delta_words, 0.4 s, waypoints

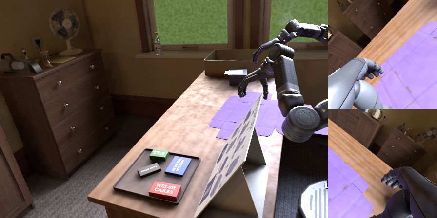R 502 466 1424, -23 97 -5, -94 -21 25, 81, tips 15 -1 124, 21 94 126, 4 95 125, -12 95 122, -28 97 106. L 345 498 1084, 0 100 0, 78 0 -62, 81, tips 15 1 124, 21 -94 126, 4 -95 125, -12 -95 122, -28 -97 106. Base. Camera 1446, -5 43 90, 99 12 0

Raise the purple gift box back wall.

R right 61 down 38 near 21 tipnear 3 ccw 14 tipleft 21 close 33t500518500i500486500m500486500r500485500l500487503 L right 11 down 38 away 64 cw 24 close 14t500492500i500506500m500507500r500507500l501508503 B500500500
